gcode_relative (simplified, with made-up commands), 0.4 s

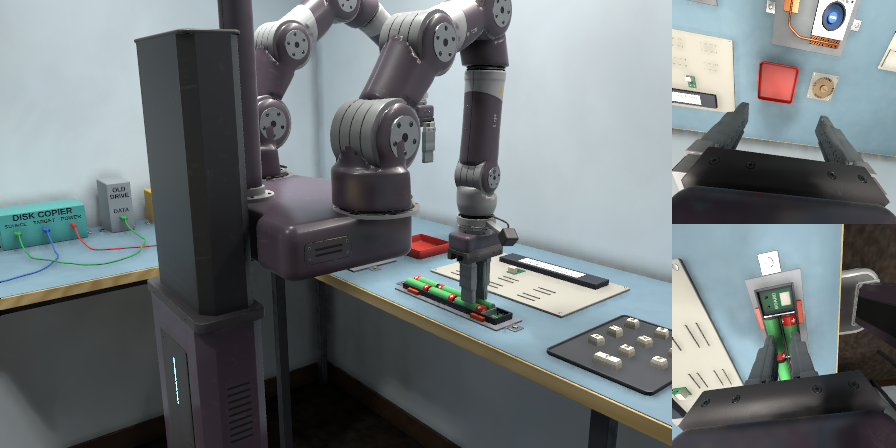R 322 -145 31, 1 0 -100, -100 -2 -1, 21. L 502 236 236, 0 0 -100, 0 100 0, 94. Base. Camera -461 -868 431, 54 81 -24, 83 -56 -3

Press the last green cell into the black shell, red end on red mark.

T1 G91 G1 X2.7 Y0.9 Z12.9 A0.0 B0.0 C0.0 S21.2
T2 G91 G1 X0.4 Y0.0 Z-0.2
